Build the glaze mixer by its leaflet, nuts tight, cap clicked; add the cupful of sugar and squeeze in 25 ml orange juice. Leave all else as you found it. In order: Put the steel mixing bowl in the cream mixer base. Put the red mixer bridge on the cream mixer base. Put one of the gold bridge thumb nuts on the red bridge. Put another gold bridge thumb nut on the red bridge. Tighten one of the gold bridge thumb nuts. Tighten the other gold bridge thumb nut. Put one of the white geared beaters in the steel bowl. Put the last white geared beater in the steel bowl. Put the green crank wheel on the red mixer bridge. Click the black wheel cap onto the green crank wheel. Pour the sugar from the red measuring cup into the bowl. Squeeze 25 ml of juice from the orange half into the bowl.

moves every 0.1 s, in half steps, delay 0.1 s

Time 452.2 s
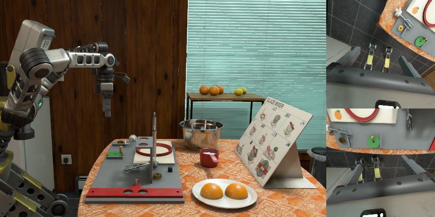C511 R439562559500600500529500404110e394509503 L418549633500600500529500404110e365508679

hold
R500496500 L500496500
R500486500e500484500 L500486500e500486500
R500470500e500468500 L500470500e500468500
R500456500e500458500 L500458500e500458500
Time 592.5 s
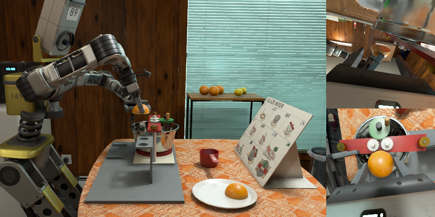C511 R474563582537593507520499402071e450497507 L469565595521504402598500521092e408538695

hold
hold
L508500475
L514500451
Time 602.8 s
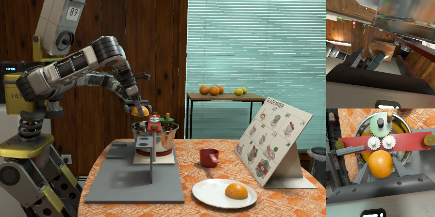C511 R473566582537593508521500402063e451498508 L470563591521503402598500521092e412539693

R536482449500504500500e488494455 L487470559
R555490421500508500500 L492476545
R568498404500510500500 L494486527
R571500397498510500500 L499494510
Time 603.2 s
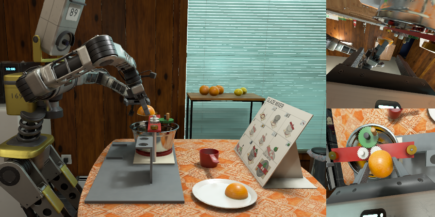C511 R482563569537593507517500401063e449498498 L468558603521504402598500521092e401535697

R571500395498510500500
R573500397500510500500
R573500397500510498500e479516446
R571500395500510498500e480514454
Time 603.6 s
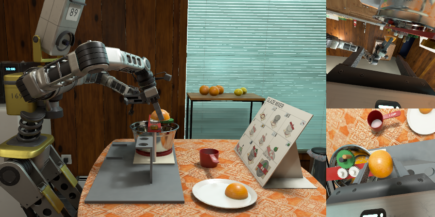C511 R498563547537593504510500400063e445503483 L468557603521503402598500521092e400535698

R571502395500510500500e483518461
R571510397500510500500e487520471
R571520399500510498500e496526480
R570532401498510498500
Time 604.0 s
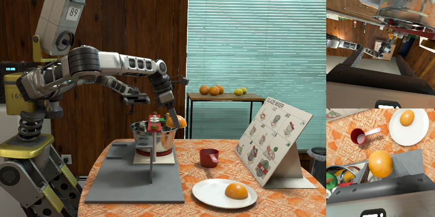C511 R513565524537593501503500400063e441507474 L468557603521503402598500521092e400535698

R566550406500510500500
R560566412500512500500
R555578421500512498500
R552586427500510498500
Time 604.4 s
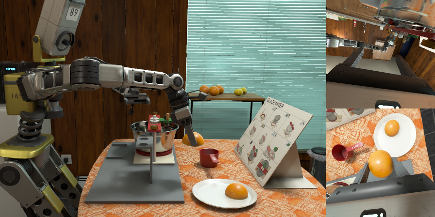C511 R527577504537593498494500400063e443515472 L468557603521504402598500521092e400535698

R548588431500508498500
R546584436500508498500
R538578448500508498500
R527570465
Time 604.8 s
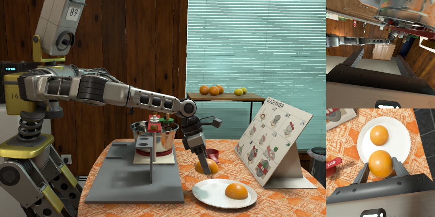C511 R537595489537593496488500401063e447527476 L468557603521504402598500521092e400535698

R517558482
R508548495
R502536502
R500528502
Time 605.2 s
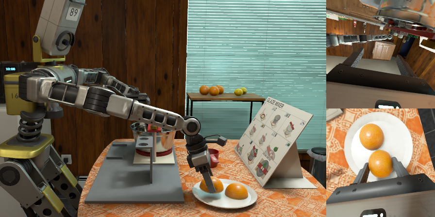C511 R540608485537593495487500401063e450536482 L468557603521503402598500521092e400535698

R500516502
R500506500
R500500500
hold
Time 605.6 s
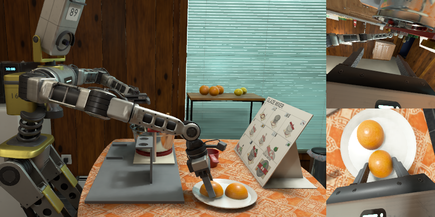C511 R540611485537593495487500401063e450539483 L468557603521503402598500521092e400535698

R500500500500500500522
hold
hold
hold
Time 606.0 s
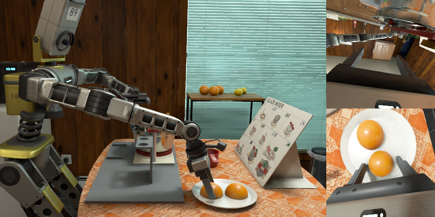C511 R540611485537593495487500401085e450539483 L468557603521503402598500521092e400535698

hold
R498490500 L497494510
R496476500 L494486527
R492458501 L483468536
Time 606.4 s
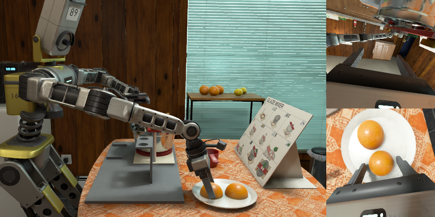C511 R540610486537593495487500401085e450538483 L468557604521503402598500521092e400534698

R486444501 L467448531
R476432500 L455434518
R464426499e472442454 L450428506
R456428498 L456436500
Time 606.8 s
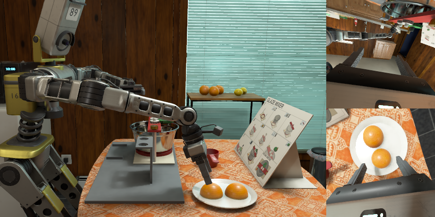C511 R536597486538592495487500401085e447530476 L460545610521504402598500521092e389531700

R454432498500500502500 L466452499
R460444498 L480472498
R470458499
R482476500 L498498500
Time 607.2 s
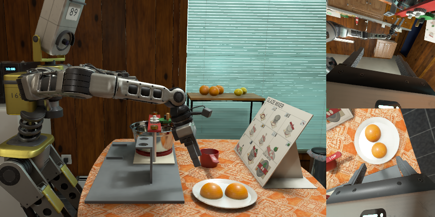C511 R527583485537593495487500401085e439520466 L454536610521504402598500521092e380530701

hold
hold
hold
hold
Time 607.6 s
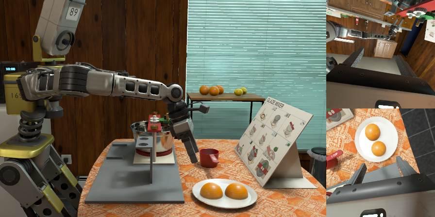C511 R525581485537593495487500401085e437519465 L453536610521503402598500521092e380530701

hold
hold
hold
hold
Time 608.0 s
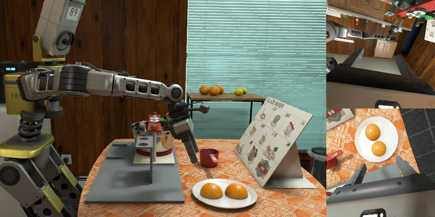C511 R525581485537593495487500401085e437519465 L453536610521503402598500521092e380530701

hold
hold
hold
hold
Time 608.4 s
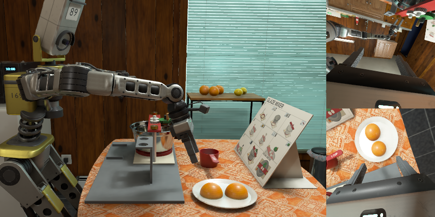C511 R525581485537593495487500401085e437519465 L453536610521503402598500521092e380530701

hold
hold
hold
hold
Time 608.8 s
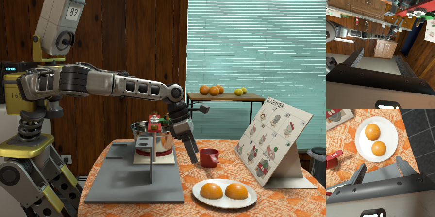C511 R525581485537593495487500401085e437519465 L453536610521503402598500521092e380530701

done
